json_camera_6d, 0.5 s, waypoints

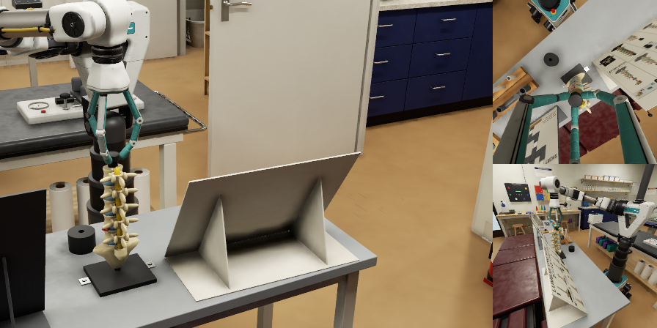R -280 -18 1410, -4 92 40, 79 27 -55, 23, tips 0 -17 198, 17 10 199, -15 8 199. Base. Camera 849, 4 -92 -40
{"arm": {"position": [-0.280, -0.018, 1.410], "rotation": [0.614, -0.290, 0.734, 0.789, 0.272, -0.551], "gripper": 0.023, "thumb": [0.000, -0.017, 0.198], "index": [0.017, 0.010, 0.199], "middle": [-0.015, 0.008, 0.199]}, "base": [0.000, 0.000, 0.000]}

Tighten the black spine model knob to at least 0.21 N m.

{"arm": {"position": [-0.280, -0.018, 1.410], "rotation": [0.999, 0.047, 0.001, -0.018, 0.399, -0.917], "gripper": 0.008, "thumb": [0.000, -0.001, 0.192], "index": [-0.007, -0.004, 0.190], "middle": [0.007, -0.004, 0.190]}, "base": [0.000, 0.000, 0.000]}
